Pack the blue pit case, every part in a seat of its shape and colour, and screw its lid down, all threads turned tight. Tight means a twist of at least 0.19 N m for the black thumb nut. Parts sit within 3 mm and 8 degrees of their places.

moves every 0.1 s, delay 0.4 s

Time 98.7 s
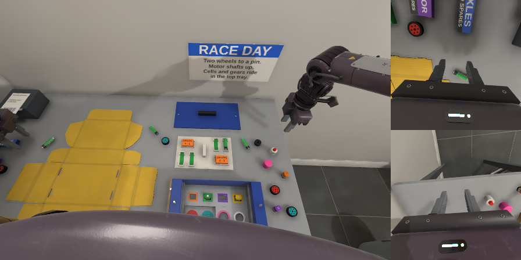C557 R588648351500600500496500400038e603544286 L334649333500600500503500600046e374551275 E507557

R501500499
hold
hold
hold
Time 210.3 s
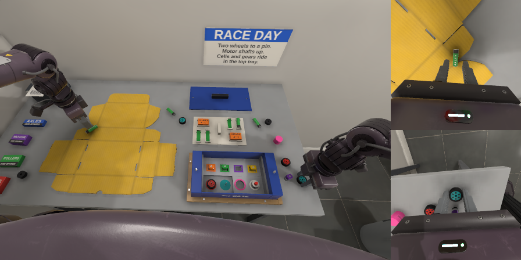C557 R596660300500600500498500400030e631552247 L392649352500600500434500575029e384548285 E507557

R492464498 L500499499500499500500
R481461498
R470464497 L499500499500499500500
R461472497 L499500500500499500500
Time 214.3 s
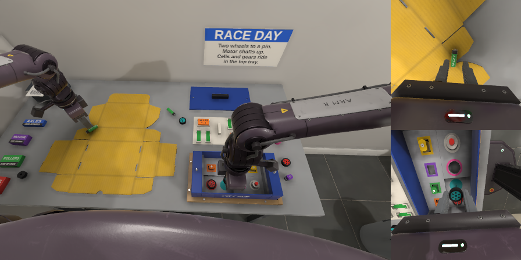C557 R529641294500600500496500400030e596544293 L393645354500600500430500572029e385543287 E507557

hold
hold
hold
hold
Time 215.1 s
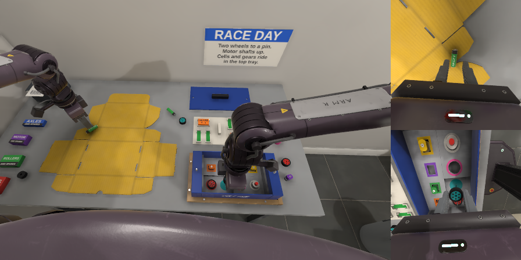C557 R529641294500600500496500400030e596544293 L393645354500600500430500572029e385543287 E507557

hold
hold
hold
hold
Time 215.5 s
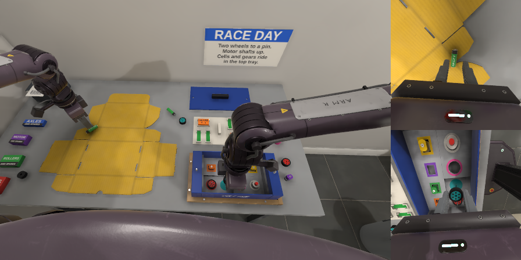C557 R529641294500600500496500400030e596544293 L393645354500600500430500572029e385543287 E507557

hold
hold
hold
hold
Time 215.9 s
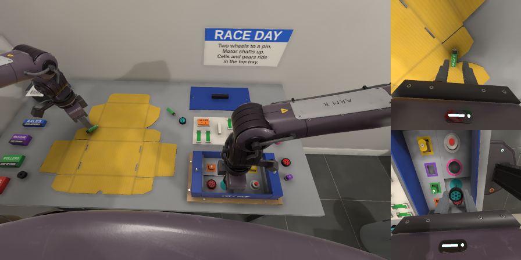C557 R529641294500600500496500400030e596544293 L393645354500600500430500572029e385543287 E507557

hold
hold
hold
hold
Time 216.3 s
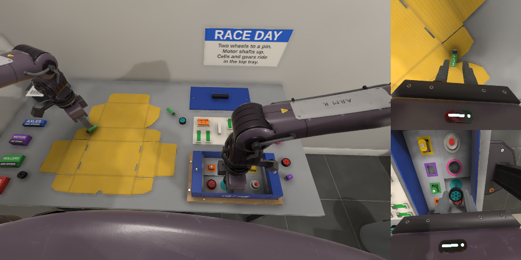C557 R529641294500600500496500400030e596544293 L393645354500600500430500572029e385543287 E507557

hold
hold
hold
hold
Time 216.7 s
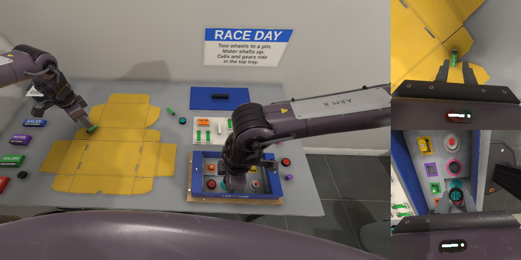C557 R529641294500600500496500400030e596544293 L393645354500600500430500572029e385543287 E507557

hold
hold
hold
hold
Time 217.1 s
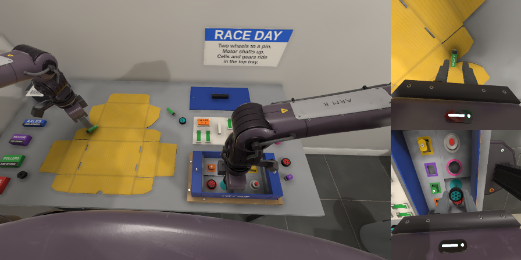C557 R529641294500600500496500400030e596544293 L393645354500600500430500572029e385543287 E507557

hold
hold
hold
hold
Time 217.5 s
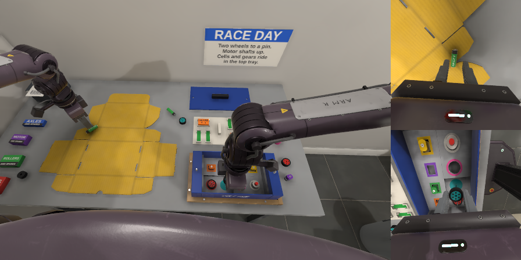C557 R529641294500600500496500400030e596544293 L393645354500600500430500572029e385543287 E507557

hold
hold
hold
hold
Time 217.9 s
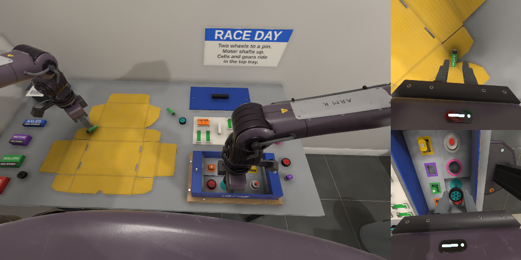C557 R529641294500600500496500400030e596544293 L393645354500600500430500572029e385543287 E507557

hold
hold
hold
hold
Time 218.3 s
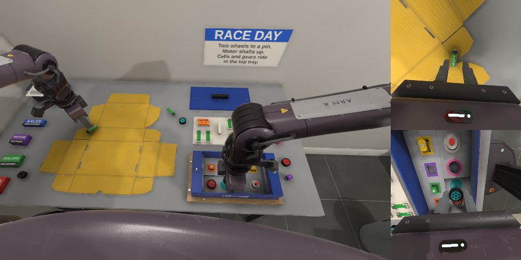C557 R529641294500600500496500400030e596544293 L393645354500600500430500572029e385543287 E507557

hold
hold
hold
hold
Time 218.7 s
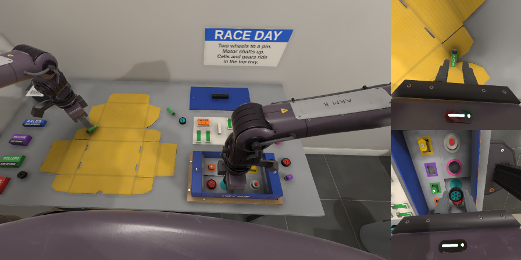C557 R529641294500600500496500400030e596544293 L393645354500600500430500572029e385543287 E507557

hold
hold
hold
hold
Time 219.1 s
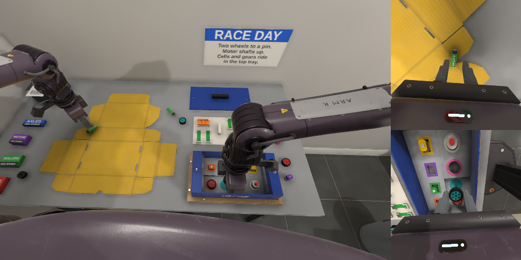C557 R529641294500600500496500400030e596544293 L393645354500600500430500572029e385543287 E507557

hold
hold
hold
hold
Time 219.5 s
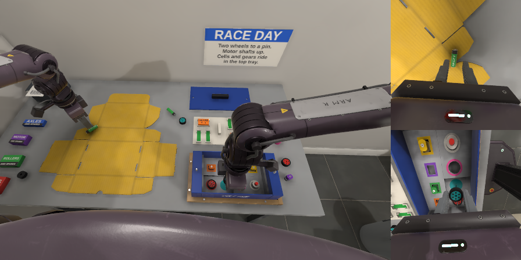C557 R529641294500600500496500400030e596544293 L393645354500600500430500572029e385543287 E507557

hold
hold
hold
hold
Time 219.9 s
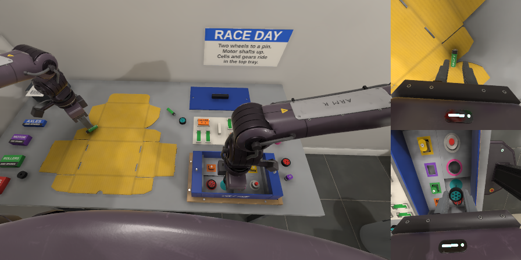C557 R529641294500600500496500400030e596544293 L393645354500600500430500572029e385543287 E507557

hold
hold
hold
hold
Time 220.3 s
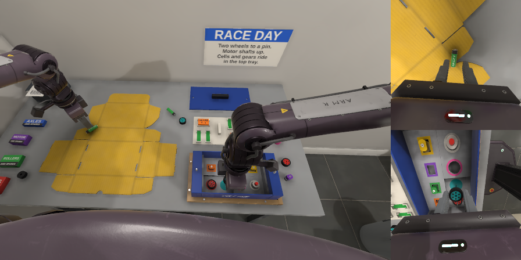C557 R529641294500600500496500400030e596544293 L393645354500600500430500572029e385543287 E507557

hold
hold
hold
hold
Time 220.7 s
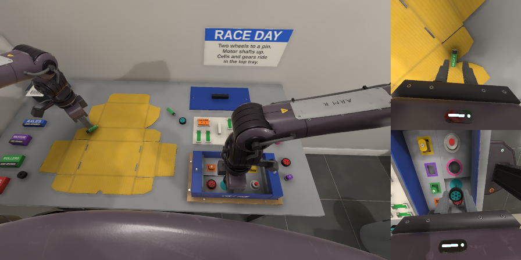C557 R529641294500600500496500400030e596544293 L393645354500600500430500572029e385543287 E507557

hold
hold
hold
hold
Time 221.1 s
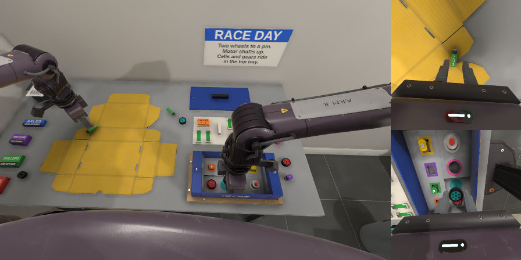C557 R529641294500600500496500400030e596544293 L393645354500600500430500572029e385543287 E507557

hold
hold
hold
hold
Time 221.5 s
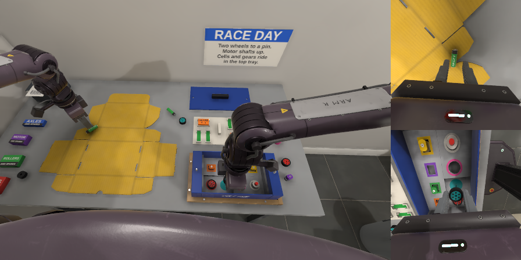C557 R529641294500600500496500400030e596544293 L393645354500600500430500572029e385543287 E507557

hold
hold
hold
hold
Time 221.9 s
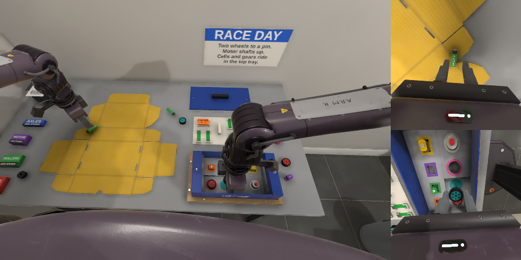C557 R529641294500600500496500400030e596544293 L393645354500600500430500572029e385543287 E507557

hold
hold
hold
hold
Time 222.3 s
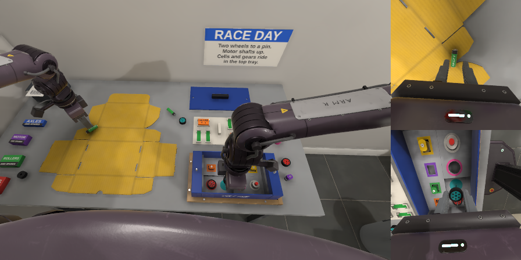C557 R529641294500600500496500400030e596544293 L393645354500600500430500572029e385543287 E507557

hold
hold
hold
hold
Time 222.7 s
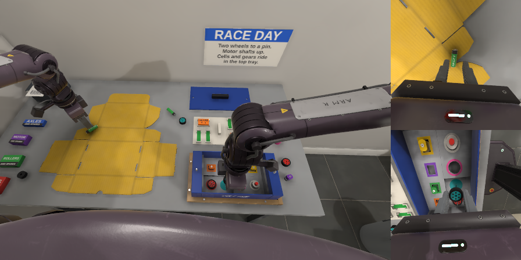C557 R529641294500600500496500400030e596544293 L393645354500600500430500572029e385543287 E507557

hold
hold
hold
hold
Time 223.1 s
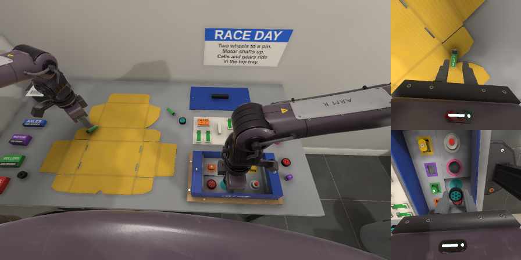C557 R529641294500600500496500400030e596544293 L393645354500600500430500572029e385543287 E507557

hold
hold
hold
hold
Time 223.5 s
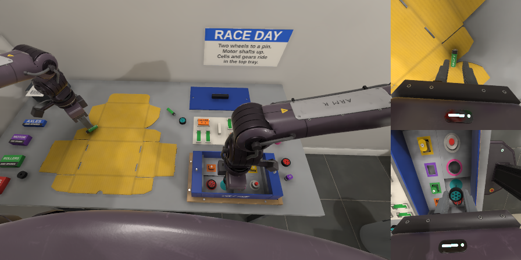C557 R529641294500600500496500400030e596544293 L393645354500600500430500572029e385543287 E507557

hold
hold
hold
hold
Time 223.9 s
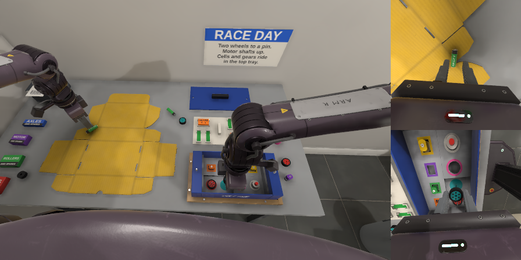C557 R529641294500600500496500400030e596544293 L393645354500600500430500572029e385543287 E507557

hold
hold
hold
hold
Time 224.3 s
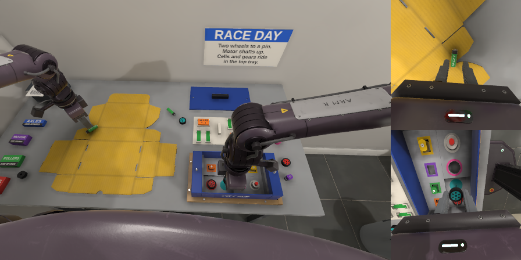C557 R529641294500600500496500400030e596544293 L393645354500600500430500572029e385543287 E507557

hold
hold
hold
hold
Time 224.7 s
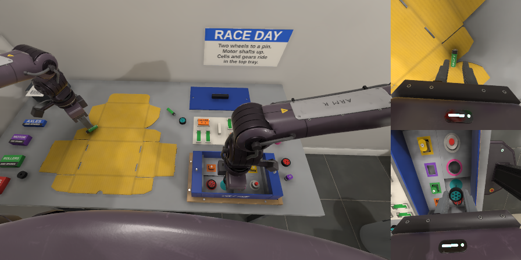C557 R529641294500600500496500400030e596544293 L393645354500600500430500572029e385543287 E507557

hold
hold
hold
hold
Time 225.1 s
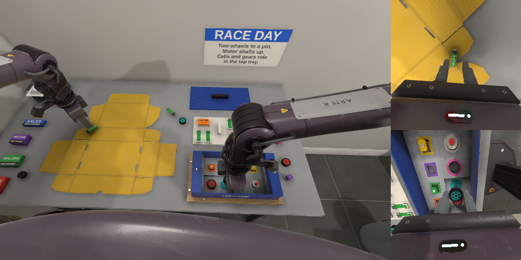C557 R529641294500600500496500400030e596544293 L393645354500600500430500572029e385543287 E507557

hold
hold
hold
hold
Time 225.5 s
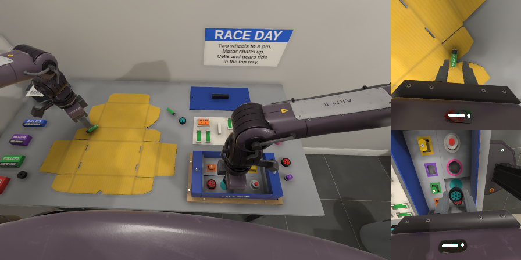C557 R529641294500600500496500400030e596544293 L393645354500600500430500572029e385543287 E507557

hold
hold
hold
hold
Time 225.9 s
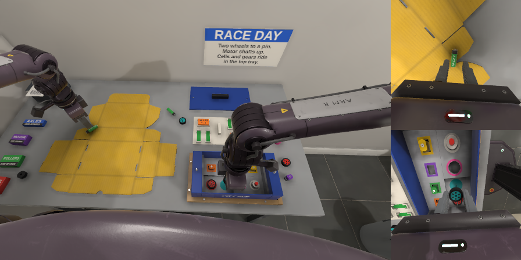C557 R529641294500600500496500400030e596544293 L393645354500600500430500572029e385543287 E507557

hold
hold
hold
hold
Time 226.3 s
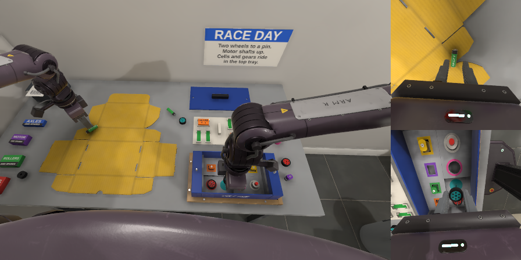C557 R529641294500600500496500400030e596544293 L393645354500600500430500572029e385543287 E507557

hold
hold
hold
hold
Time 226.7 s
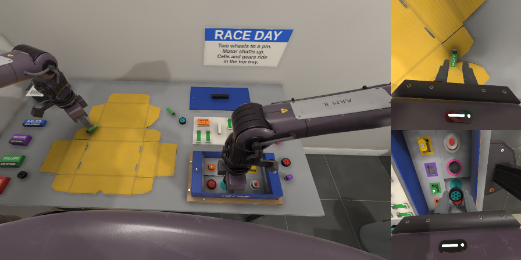C557 R529641294500600500496500400030e596544293 L393645354500600500430500572029e385543287 E507557

hold
hold
hold
hold
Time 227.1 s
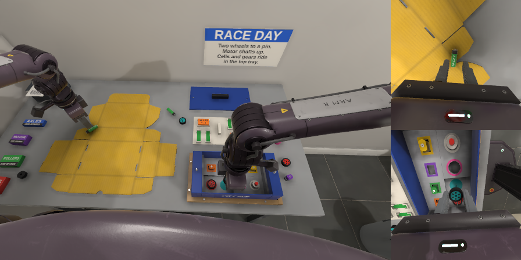C557 R529641294500600500496500400030e596544293 L393645354500600500430500572029e385543287 E507557

hold
hold
hold
hold
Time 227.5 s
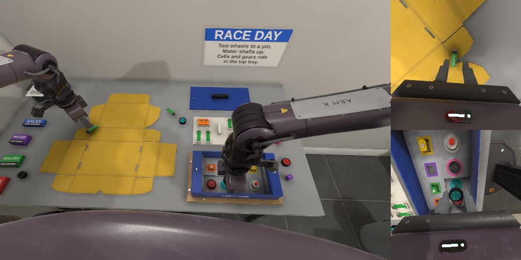C557 R529641294500600500496500400030e596544293 L393645354500600500430500572029e385543287 E507557

hold
hold
hold
hold
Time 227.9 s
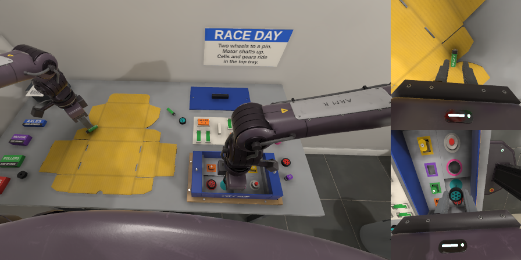C557 R529641294500600500496500400030e596544293 L393645354500600500430500572029e385543287 E507557

hold
hold
hold
hold
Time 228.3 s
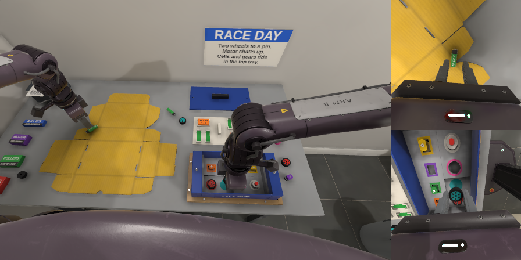C557 R529641294500600500496500400030e596544293 L393645354500600500430500572029e385543287 E507557

hold
hold
hold
hold
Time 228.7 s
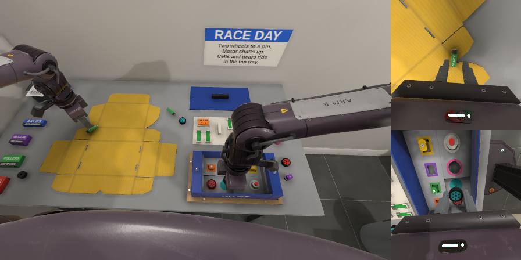C557 R529641294500600500496500400030e596544293 L393645354500600500430500572029e385543287 E507557

hold
hold
hold
hold
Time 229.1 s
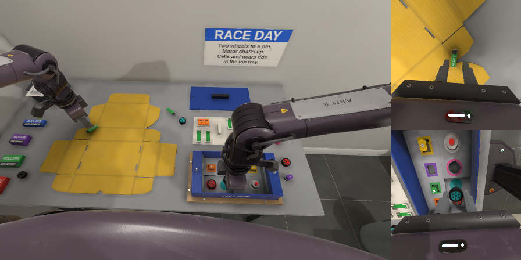C557 R529641294500600500496500400030e596544293 L393645354500600500430500572029e385543287 E507557

hold
hold
hold
hold
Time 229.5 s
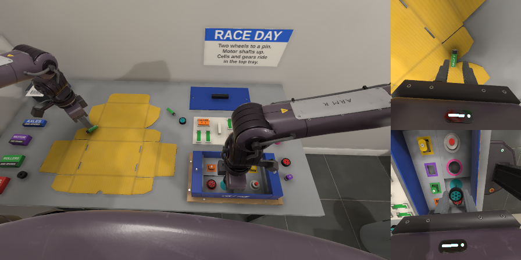C557 R529641294500600500496500400030e596544293 L393645354500600500430500572029e385543287 E507557

hold
hold
hold
hold
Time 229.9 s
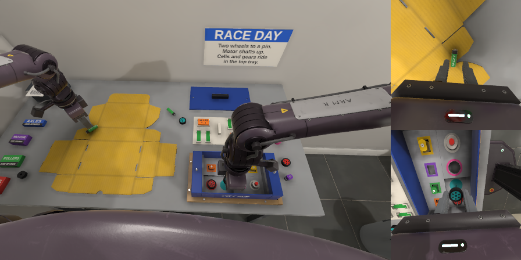C557 R529641294500600500496500400030e596544293 L393645354500600500430500572029e385543287 E507557

hold
hold
hold
hold
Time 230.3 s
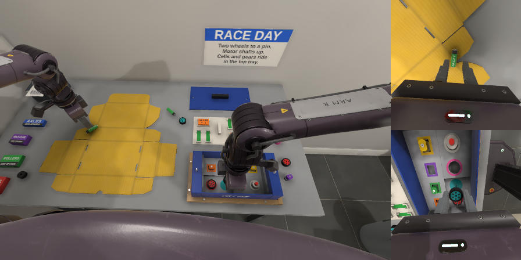C557 R529641294500600500496500400030e596544293 L393645354500600500430500572029e385543287 E507557

hold
hold
hold
hold
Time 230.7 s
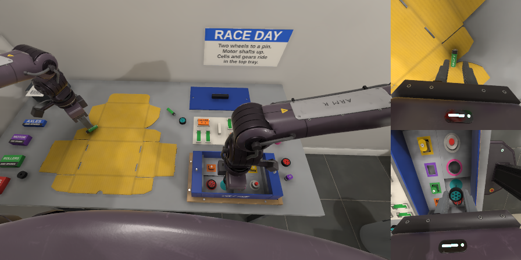C557 R529641294500600500496500400030e596544293 L393645354500600500430500572029e385543287 E507557

hold
hold
hold
hold
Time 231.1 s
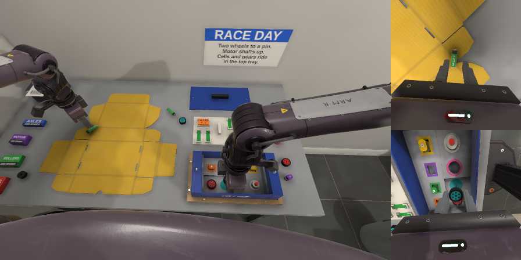C557 R529641294500600500496500400030e596544293 L393645354500600500430500572029e385543287 E507557

hold
hold
hold
hold
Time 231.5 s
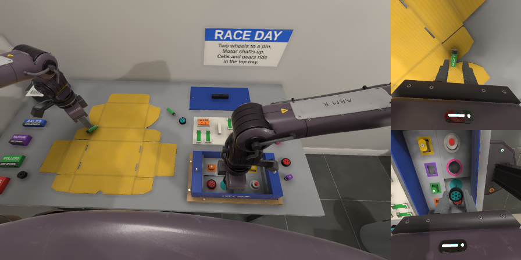C557 R529641294500600500496500400030e596544293 L393645354500600500430500572029e385543287 E507557

hold
hold
hold
hold
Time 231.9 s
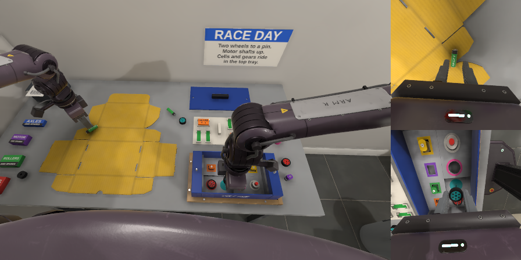C557 R529641294500600500496500400030e596544293 L393645354500600500430500572029e385543287 E507557

hold
hold
hold
hold
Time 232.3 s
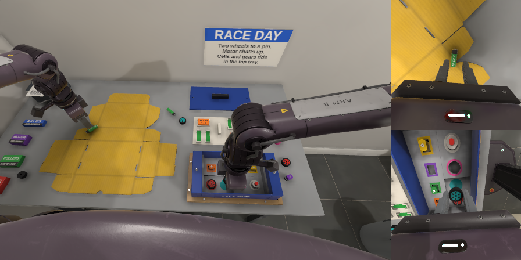C557 R529641294500600500496500400030e596544293 L393645354500600500430500572029e385543287 E507557

hold
hold
R501506498
R501513498
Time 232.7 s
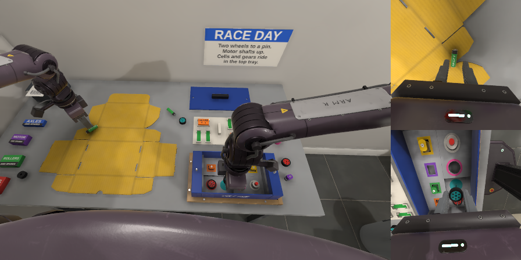C557 R529641294500600500496500400030e596544293 L393645354500600500430500572029e385543287 E507557

R501513499
R501510499
R501508499
R500506499
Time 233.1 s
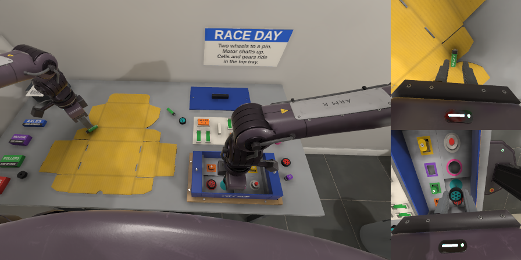C557 R529644294500600500497500400030e596545293 L393645354500600500430500572029e385543287 E507557

R500503499
hold
hold
hold
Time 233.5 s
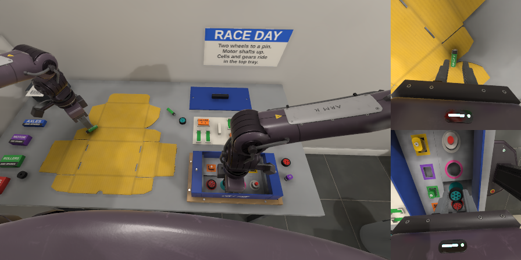C557 R527654297500600500497500400030e594554296 L391651356500600500430500571029e384549289 E507557

hold
hold
hold
hold
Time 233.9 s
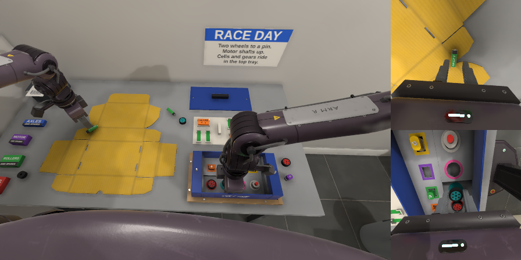C557 R529648294500600500497500400030e595548294 L393645354500600500430500572029e385543287 E507557

hold
hold
hold
hold
